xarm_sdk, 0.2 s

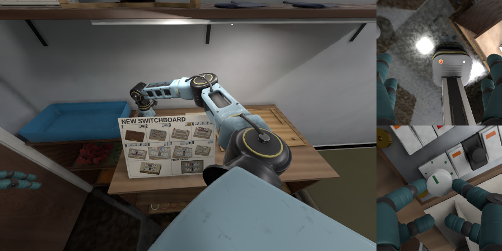R 569 -349 102, 1 0 -100, -99 -16 -1, 28, tips 19 -22 132, 19 22 131, -19 14 109, -19 -14 109. L 522 142 271, 0 0 -100, 0 -100 0, 112, tips 19 66 131, 19 -66 131, -19 -66 131, -19 66 131. Base. Head -54 46. Camera 102 -67 625, 40 -57 -72, -81 -58 0
right.set_servo_cartesian([568.8, -349.2, 101.7, -179.5, -0.2, -80.7])
right.set_gripper_position(209)
right.move_thumb(18.6, -21.5, 131.8)
right.move_index(18.6, 22.2, 131.4)
right.move_middle(-18.6, 13.9, 109.3)
right.move_ring(-18.6, -13.6, 109.1)
left.set_servo_cartesian([522.4, 142.0, 271.3, -179.9, 0.1, 0.0])
left.set_gripper_position(850)
left.move_thumb(18.6, 66.1, 131.0)
left.move_index(18.6, -66.1, 131.0)
left.move_middle(-18.6, -66.1, 131.0)
left.move_ring(-18.6, 66.1, 131.0)
base.move(0.0, 0.0, 0.0)
head.move(-54.4, 45.8)

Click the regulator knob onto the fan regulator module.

right.set_servo_cartesian([570.0, -349.8, 94.8, -179.6, -0.2, -80.2])
right.set_gripper_position(96)
right.move_thumb(18.6, -14.8, 130.0)
right.move_index(18.6, 10.9, 127.9)
right.move_middle(-18.6, 14.1, 109.4)
right.move_ring(-18.6, -13.8, 109.2)
left.set_servo_cartesian([522.3, 141.9, 271.4, -179.9, 0.1, 0.0])
base.move(0.1, 0.0, 0.0)
head.move(-54.2, 45.8)
